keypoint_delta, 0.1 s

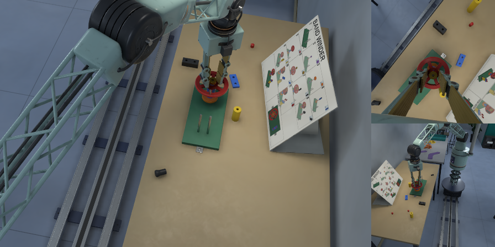R 178 1203 1085, 0 100 0, 93 0 37, 39. Base. Camera 1331, 5 80 59, 100 -7 0

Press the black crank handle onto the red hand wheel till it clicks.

R500488499490500496508500504 B500500500
